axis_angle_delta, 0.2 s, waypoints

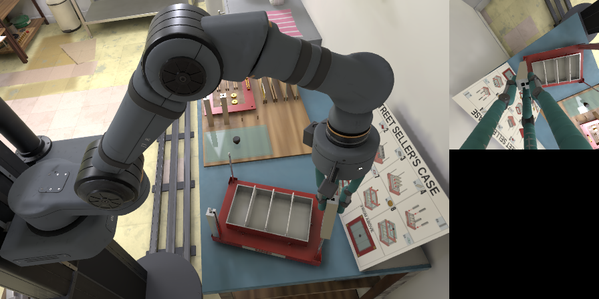R 634 -58 313, 4 -9 -100, -99 -16 -2, 26. Base. Camera 441 -338 875, -3 63 -77, 99 -8 -10

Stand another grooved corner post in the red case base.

position: -0.2 0.3 -0.6; rotation: -0.08 0.01 1.00 0.5; gripper: 0.0
base: 0.0 0.1 0.0
